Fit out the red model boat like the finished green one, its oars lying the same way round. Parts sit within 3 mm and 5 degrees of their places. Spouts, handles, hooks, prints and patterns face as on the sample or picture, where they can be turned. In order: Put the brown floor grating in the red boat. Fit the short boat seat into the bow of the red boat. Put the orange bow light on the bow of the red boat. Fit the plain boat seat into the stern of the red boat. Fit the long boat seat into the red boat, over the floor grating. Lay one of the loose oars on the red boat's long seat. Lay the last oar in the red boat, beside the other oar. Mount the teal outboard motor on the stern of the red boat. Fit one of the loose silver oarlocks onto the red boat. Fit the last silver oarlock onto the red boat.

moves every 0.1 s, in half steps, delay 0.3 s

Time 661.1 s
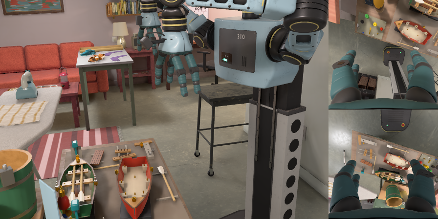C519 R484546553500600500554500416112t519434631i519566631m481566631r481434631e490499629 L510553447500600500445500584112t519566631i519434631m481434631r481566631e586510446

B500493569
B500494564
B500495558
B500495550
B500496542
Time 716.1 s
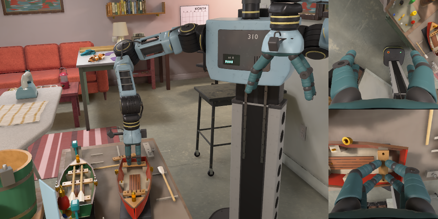C519 R463645528499600500491500600006t519489630i519512630m481511630r481489631e456555596 L562553431500600500415500553112t519566631i519434631m481434631r481566631e631510461

R500514502
R500518502
R500518500
hold
hold
R500506502
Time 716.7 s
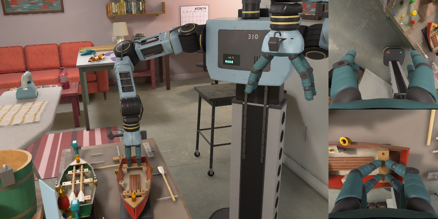C519 R463647528500600500491500600006t519489630i519512630m481512630r481489630e456555595 L562553431500600500415500553112t519566631i519434631m481434631r481566631e631510461

R500502502
R500500502
hold
hold
Rm500479490r500520490
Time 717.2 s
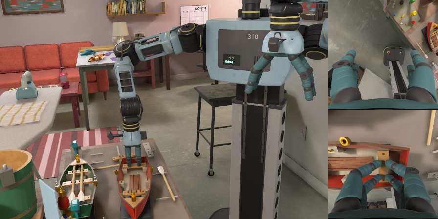C519 R463647528500600500491500600006t519489630i519512630m481512630r481489630e456555595 L562553431500600500415500553112t519566631i519434631m481434631r481566631e631510461

R500498502t500508496i500486493m500485493r500514493
R502496502t500500499i500497498m500497498r500503498
R500492502t500494501i500505501m500505501r500494501
R499478508500498500500t500493501i500506501m500507501r500493501
R496466520500496500500t500493501i500507501r500492501
R491464551500490500500t500497501i500504501r500496501
R482468584500484500500t500499500m500501500
R476476611500482500500
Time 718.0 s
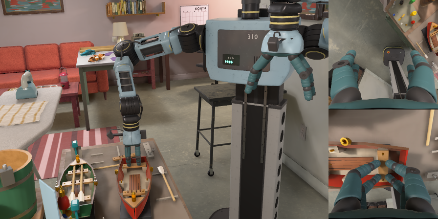C519 R463645529500600500491500600015t519484631i519515631m481515631r481485631e456554597 L562553431500600500415500553112t519566631i519434631m481434631r481566631e631510461

R474484623500480500500
R472496627500478500500
R472508625502478498500
R473530619502478498500
R475548613502480500500
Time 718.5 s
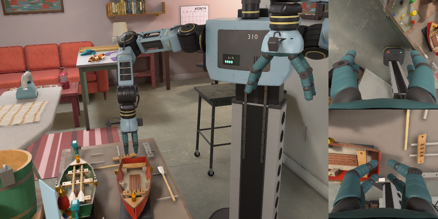C519 R458639546499600499481501598020t519482631i519518631m481518631r481482632e460546613 L562553431500600500415500553112t519566631i519434631m481434631r481566631e631510461

R477558599500482500500
R482556582500484500500
R489538551
R496518524500494502500
hold
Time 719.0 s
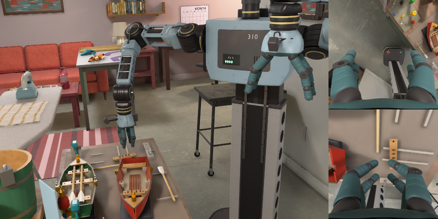C519 R451646570500600500465501594020t519482631i519518631m481518631r481482632e466539625 L562553431500600500415500553112t519566631i519434631m481434631r481566631e631510461

hold
hold
R502516500m500501500
R502534500
R502546500502500500500
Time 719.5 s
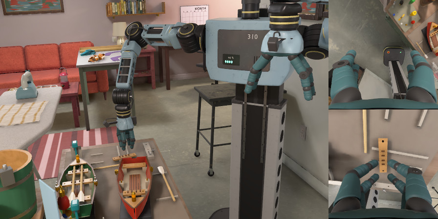C519 R450651577500600499461501592020t519482631i519518631m481518631r481482632e467539625 L562553431500600500415500553112t519566631i519434631m481434631r481566631e631510461

R502544500
R502536500
R502524502500500500500
R502514500
hold
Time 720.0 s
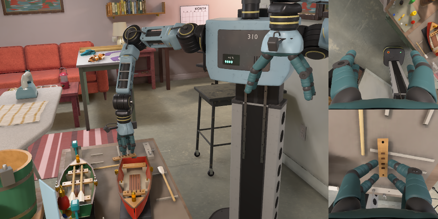C519 R450658577500600500461500592020t519482631i519518631m481518631r481482632e464543622 L562553431500600500415500553112t519566631i519434631m481434631r481566631e631510461

R502500500
hold
hold
hold
Rt500505500i500494500m500495500r500506500
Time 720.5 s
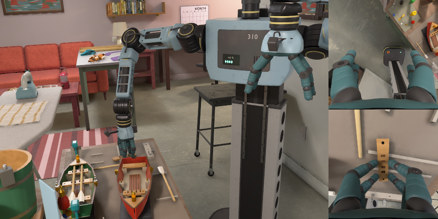C519 R450661577501600500461500592020t519482631i519518631m481518631r481482632e463545620 L562553431500600500415500553112t519566631i519434631m481434631r481566631e631510461

hold
Rt500505500m500495500r500506500
Rt500502499i500495498m500496499r500505498
Rt500504498i500491496m500492497r500509496
Rt500507497i500488495m500489496r500512495
Rt500507498i500489496m500490496r500511496
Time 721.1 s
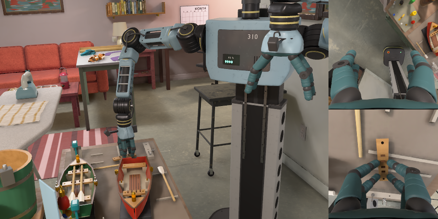C519 R450661577501600500461500592013t519486631i519515632m481515631r481485632e463544620 L562553431500600500415500553112t519566631i519434631m481434631r481566631e631510461

Rt500507498i500489496m500489496r500511496
Rt500508497i500488495m500488495r500513495
Ri500486494m500486494r500514494
Rt500509496i500485493m500485493r500515493
R502492500t500510496i500484493m500484493r500516493
R504472496500502500500t500511495i500483492m500483492r500517491
R506446481500506500500t500512495i500481491m500482491r500519491
R510420461500508500500i500480490m500481491r500520490
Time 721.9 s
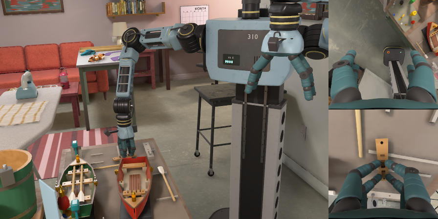C519 R450661577501600500461500592006t519488630i519511630m481512630r481490630e463544620 L562553431500600500415500553112t519566631i519434631m481434631r481566631e631510461

R514406440500512500500t500507497m500480490r500521489
R519400424500512500500i500486492r500522489
R519418428500512500500
R514452452
hold
